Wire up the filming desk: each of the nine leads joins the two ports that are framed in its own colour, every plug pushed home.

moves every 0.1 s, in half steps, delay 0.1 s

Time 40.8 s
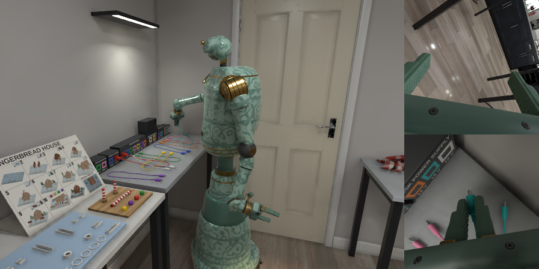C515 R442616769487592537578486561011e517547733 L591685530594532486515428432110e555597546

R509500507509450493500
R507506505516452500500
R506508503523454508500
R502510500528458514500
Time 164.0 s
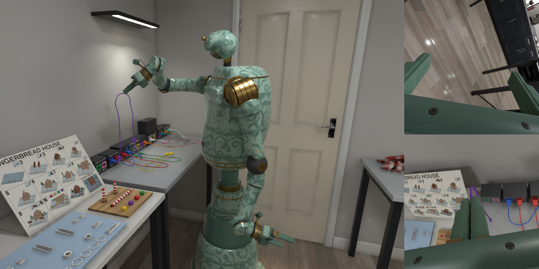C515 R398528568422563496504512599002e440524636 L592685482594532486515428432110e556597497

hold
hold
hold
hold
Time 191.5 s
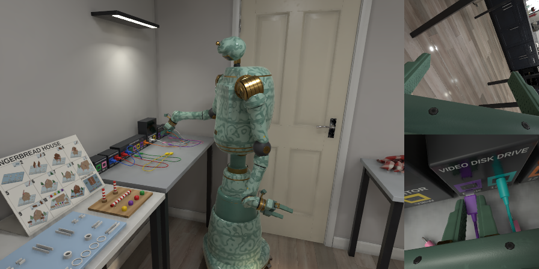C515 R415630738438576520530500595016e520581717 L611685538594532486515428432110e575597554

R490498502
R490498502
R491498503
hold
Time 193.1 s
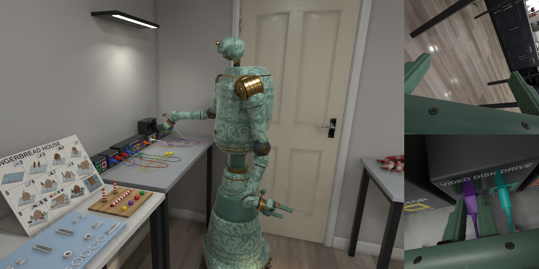C515 R412630739438576520530499595016e518581716 L611685539594532486515428432110e574597554

hold
R502498498500500500516
hold
hold
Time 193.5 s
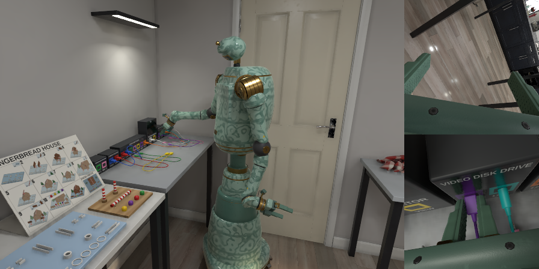C515 R412630739438576520530499595016e518581716 L611685539594532486515428432110e575597554

hold
hold
hold
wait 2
R500500502
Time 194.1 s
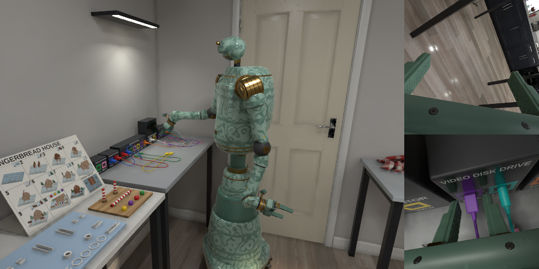C515 R413630739438576520530499595032e518581716 L611685538594532486515428432110e575597554

hold
hold
hold
R519476495
R538452490e547500513
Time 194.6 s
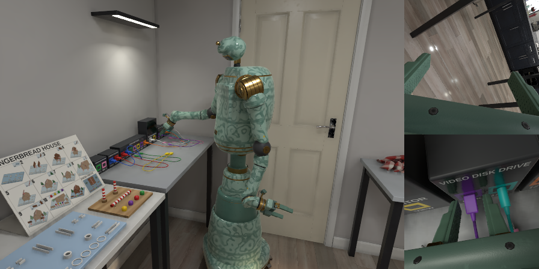C515 R413630739438576520530499595032e518581716 L611685539594532486515428432110e575597554

R558440476500502502500
R571440460498504500500
R568458436498506498500e563514483
R558484412500506500500e549530459
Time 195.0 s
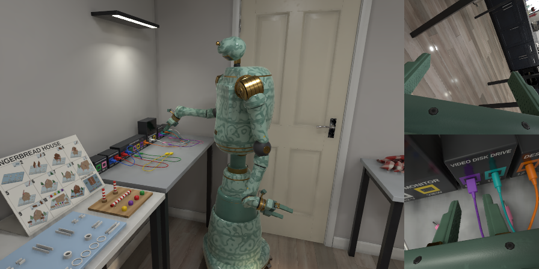C515 R424618734438576521531500595032e531581719 L611685539593532486515428432110e575597554

R549500400500506500500e540538447
R546506396498506498500e533538440
R546512396498508498500e531536432
R543520403498508500500e531532430
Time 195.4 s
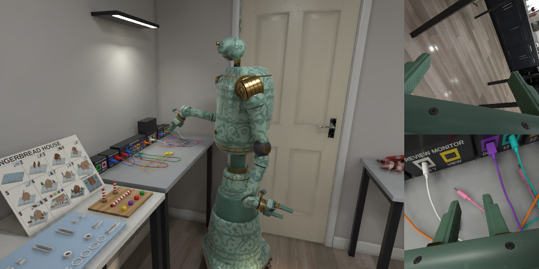C515 R436617714439576523535500594032e541588708 L611685539594532486515428432110e575597554

R526534437
R510544475500502500500
R503532496500502498500
hold
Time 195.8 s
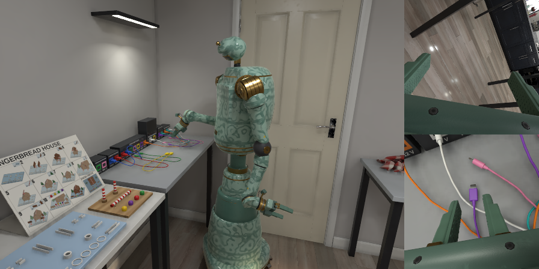C515 R442624700440576525539500592032e546592698 L611685538593532486515428432110e575597554

R500500498
hold
R498502502500502500494
R485514508500508500500
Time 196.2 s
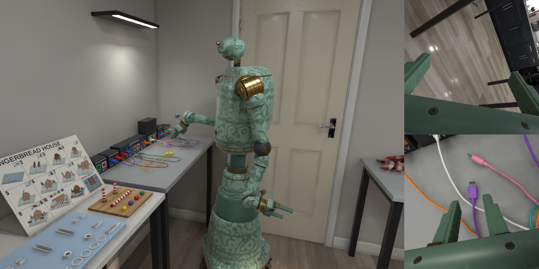C515 R443625699441577526540500592032e546593698 L611685538594532486515428432110e575597554

R470528512500514500500
R466538511500516502500
R472540510500514502500
R483536507500510500500
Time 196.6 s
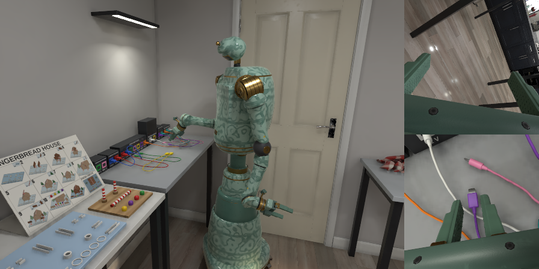C515 R437631702443576531548500588026e540595695 L611685538594532486515428432110e575597554

R491528505
R498520502
R500512500
R502506500
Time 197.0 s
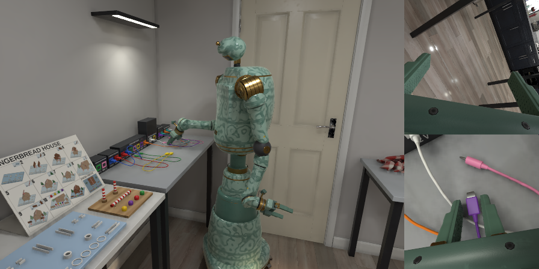C515 R434638703445576533551500586026e537595693 L611685538594532486515428432110e575597554

hold
hold
hold
R500500500500500500474
hold
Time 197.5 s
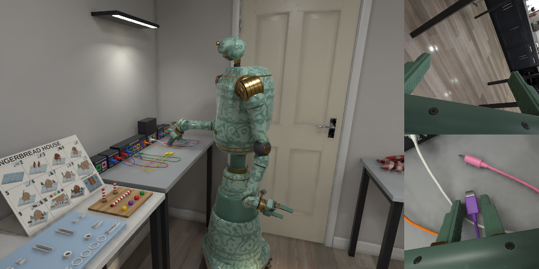C515 R435638703445576533551500586026e537595693 L611685539594532486515428432110e575597554

hold
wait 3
R498470502e501500496
R497438504e499500496
R496414499500498500500e492500499
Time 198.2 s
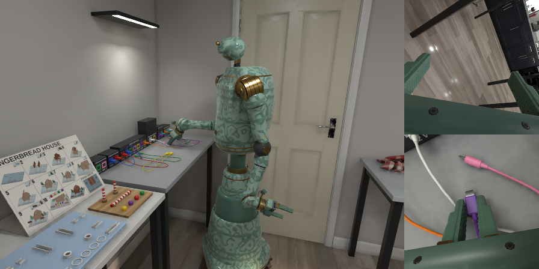C515 R434636703444576533551500586016e537595693 L611685539594532486515428432110e575597554

R491406491500494500500e481504495
R471426461500490500500
R450458430500488500500
R440484412500486500500
